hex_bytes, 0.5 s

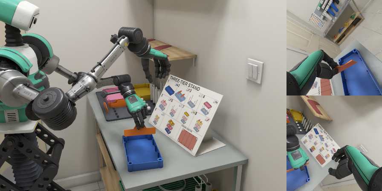R 31 296 1007, 10 99 12, 65 -16 74, 29, tips 15 25 124, 21 69 125, 4 69 125, -12 70 122, -28 72 109. L -37 541 1093, 27 96 -2, -33 12 94, 0, tips 15 -39 124, 24 -51 126, 6 -54 125, -10 -43 56, -22 -42 51. Base. Camera 694, -1 34 94, 100 4 0

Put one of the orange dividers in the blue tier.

800800800800800800B098008008008008008008008008008008008008008008008F963DA8B7AF79E879FFF800800800800800800800800800800800800800800800800800800
